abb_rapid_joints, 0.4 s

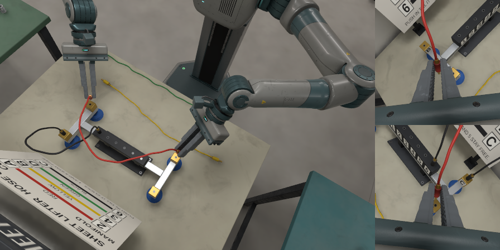R joints 103 45 -98 104 77 -54 18, 740 -168 192, 55 33 -77, 68 -71 18, 12. L joints 107 45 -100 103 78 -59 23, 750 200 223, 58 -22 -79, -58 -79 -20, 12. Torso joints 715. Base. Camera 962 257 949, -38 -11 -92, -51 85 11
T_ROB_R: MoveAbsJ [102.6,45.4,-98.1,104.4,76.9,-54.0,18.2], vmax, fine, tool0;
T_ROB_R: g_MoveTo 12.5;
T_ROB_L: MoveAbsJ [107.3,45.1,-99.8,102.6,77.6,-59.4,23.4], vmax, fine, tool0;
T_ROB_L: g_MoveTo 12.5;
Set_torso [715.1];
Set_base [0.0,0.0,0.0];

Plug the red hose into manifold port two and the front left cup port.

T_ROB_R: MoveAbsJ [97.1,34.9,-95.6,105.6,57.0,-51.7,44.8], vmax, fine, tool0;
T_ROB_R: g_MoveTo 0.0;
T_ROB_L: MoveAbsJ [102.1,48.6,-98.7,109.1,61.7,-52.6,40.8], vmax, fine, tool0;
T_ROB_L: g_MoveTo 0.4;
Set_torso [714.0];
